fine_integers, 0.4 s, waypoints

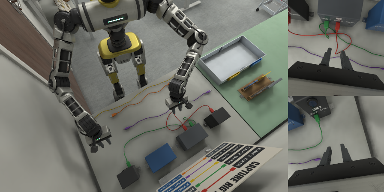R 583 -251 121, 33 4 -94, 10 -100 -1, 30. L 542 183 121, 29 7 -95, 10 -99 -4, 30. Base. Camera 733 -64 926, -39 11 -91, 33 94 -3
58334,-25125,12117,-30643,-1427,-5319,2977,54192,18277,12098,-30483,-1439,-4646,2978,0,0,0

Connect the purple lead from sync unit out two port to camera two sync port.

56118,-20179,11068,-31285,5392,-6054,2977,51744,27080,11114,-28425,-7528,-5027,2978,-24,3,-2
